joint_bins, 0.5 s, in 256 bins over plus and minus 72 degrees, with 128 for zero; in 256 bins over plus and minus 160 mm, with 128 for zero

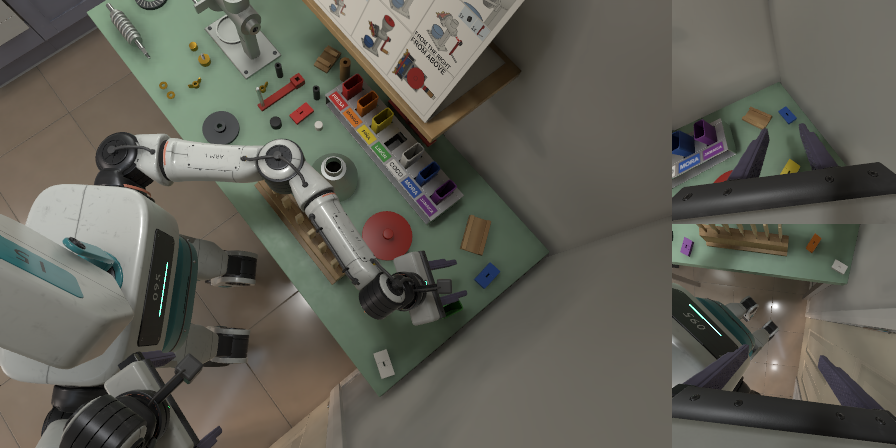R joints -10 142 64 108 154 -102 21, 250 -170 328, 0 0 -100, 64 -77 0, 128. L joints 96 3 -87 57 51 -83 73, 718 65 137, 66 23 -72, 33 -95 -1, 56. Torso joints 292. Camera 474 -51 1063, -1 23 -97, 100 6 0

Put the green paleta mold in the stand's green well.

128 128 128 128 128 128 128 255 127 108 130 100 128 134 119 111 128
